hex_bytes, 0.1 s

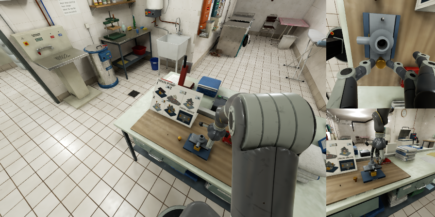R 305 731 403, 1 100 3, 52 -3 85, 29, tips 0 -27 176, 30 95 176, 0 25 178, -30 95 176. Camera 873, 0 72 69, 100 0 0

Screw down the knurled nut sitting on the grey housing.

7FF7FB7FB800800800CB880080080080086F7C580080080080087A7BF
